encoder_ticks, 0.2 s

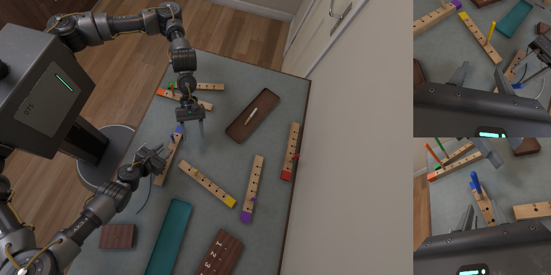R joints 101 31 -121 117 -8 -10 -86, 511 -1 65, 24 78 -57, 96 -29 0, 40. L joints 86 37 -83 102 -47 -2 -91, 609 72 106, 33 -68 -66, -90 -43 0, 58. Torso joints 603. Base. Camera 716 -203 869, -7 35 -93, 96 28 4
3194,2396,672,3383,1953,1931,1066,40,3031,2468,1108,3208,1517,2030,1009,58,603,0,0,2048

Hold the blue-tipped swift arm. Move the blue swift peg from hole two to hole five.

3194,2397,672,3382,1953,1931,1065,40,3012,2518,1111,3216,1536,2142,906,58,603,0,0,2048
